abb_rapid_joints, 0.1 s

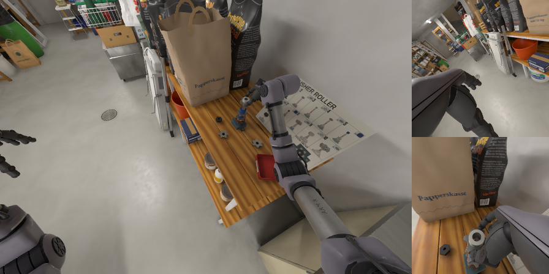R joints 43 25 86 25 -88 43, 662 -421 194, 20 42 -88, 82 -57 -8, 22, tips 14 21 124, 23 72 125, 5 44 63, -12 42 57, -28 39 52. L joints 54 27 96 28 -113 3, 592 425 310, 0 0 -100, -100 0 0, 96, tips 15 12 123, 26 -105 124, 5 -106 125, -16 -106 122, -40 -102 103. Torso joints 801. Base. Camera 226 -25 682, 52 -20 -83, -36 -93 0
T_ROB_R: MoveAbsJ [42.7,25.3,86.0,25.1,-88.0,43.2], vmax, fine, tool0;
T_ROB_R: g_MoveTo 22.3;
T_ROB_R: Set_thumb [14.1,21.0,123.9];
T_ROB_R: Set_index [22.8,72.4,125.4];
T_ROB_R: Set_middle [5.0,44.3,63.3];
T_ROB_R: Set_ring [-11.7,41.8,56.6];
T_ROB_R: Set_little [-27.5,39.3,51.7];
T_ROB_L: MoveAbsJ [54.4,26.9,96.2,28.0,-112.9,3.1], vmax, fine, tool0;
T_ROB_L: g_MoveTo 96.0;
T_ROB_L: Set_thumb [15.0,12.0,123.1];
T_ROB_L: Set_index [25.9,-105.4,124.4];
T_ROB_L: Set_middle [5.0,-106.2,125.3];
T_ROB_L: Set_ring [-16.1,-106.3,121.7];
T_ROB_L: Set_little [-39.7,-102.0,103.2];
Set_torso [801.0];
Set_base [0.0,0.0,0.0];

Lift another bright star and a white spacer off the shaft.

T_ROB_R: MoveAbsJ [45.2,25.6,88.7,25.4,-92.9,44.2], vmax, fine, tool0;
T_ROB_R: g_MoveTo 7.0;
T_ROB_R: Set_thumb [17.6,42.5,119.0];
T_ROB_R: Set_index [20.8,50.4,119.4];
T_ROB_R: Set_middle [5.0,44.7,63.2];
T_ROB_R: Set_ring [-11.6,42.5,55.9];
T_ROB_R: Set_little [-27.3,39.3,51.6];
Set_base [0.1,0.1,0.0];
